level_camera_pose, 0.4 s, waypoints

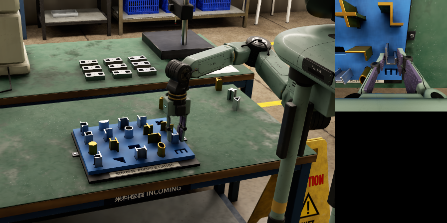R 61 809 1454, 0 100 -1, 94 0 34, 30. Base. Camera 851, 2 44 90, 100 -4 0
R515702614500600499594500534030 B500500500

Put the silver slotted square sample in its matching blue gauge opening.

R516701613500600499594500534032
